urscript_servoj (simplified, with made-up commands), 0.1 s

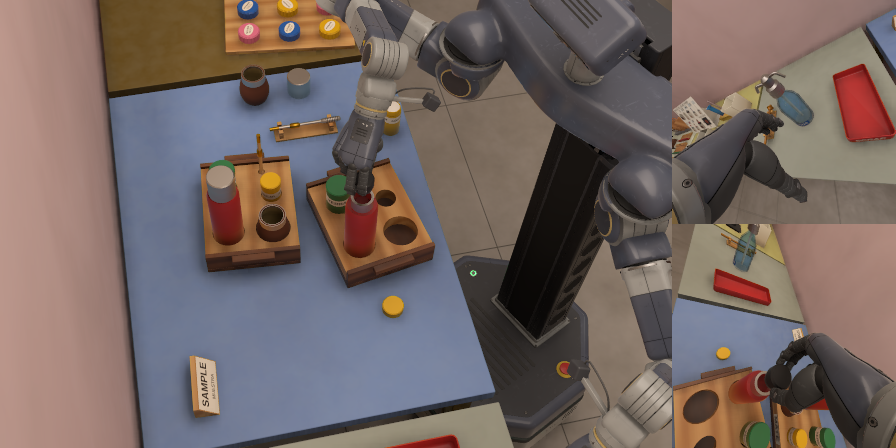R joints 70 97 -58 127 96 -79 32, 370 -165 279, 1 0 -100, 87 50 1, 33, tips 15 20 124, 24 68 125, 6 68 125, -10 43 56, -22 42 51. L joints 65 68 -33 87 56 -103 -6, 485 461 262, 0 0 -100, -100 0 0, 96, tips 15 12 123, 21 -106 124, 4 -106 125, -13 -107 122, -28 -104 102. Torso joints 543. Base. Camera 1028 593 1657, -34 -43 -84, -80 60 1
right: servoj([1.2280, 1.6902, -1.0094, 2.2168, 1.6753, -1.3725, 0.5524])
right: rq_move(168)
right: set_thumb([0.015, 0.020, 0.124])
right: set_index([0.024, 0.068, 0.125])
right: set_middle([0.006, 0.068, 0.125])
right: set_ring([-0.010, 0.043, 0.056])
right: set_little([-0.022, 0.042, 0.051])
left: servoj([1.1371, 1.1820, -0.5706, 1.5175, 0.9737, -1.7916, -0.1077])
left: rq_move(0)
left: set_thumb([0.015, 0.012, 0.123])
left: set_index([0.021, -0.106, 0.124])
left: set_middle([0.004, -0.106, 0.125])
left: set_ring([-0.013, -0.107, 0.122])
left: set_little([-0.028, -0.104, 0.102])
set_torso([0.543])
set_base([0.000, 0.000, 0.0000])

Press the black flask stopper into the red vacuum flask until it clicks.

right: servoj([1.2336, 1.6672, -1.0339, 2.2362, 1.6533, -1.3627, 0.5547])
right: rq_move(207)
right: set_thumb([0.018, 0.052, 0.114])
right: set_index([0.022, 0.051, 0.120])
right: set_middle([0.006, 0.052, 0.119])
right: set_ring([-0.010, 0.043, 0.055])
right: set_little([-0.021, 0.042, 0.051])
set_base([0.000, 0.000, -0.0001])
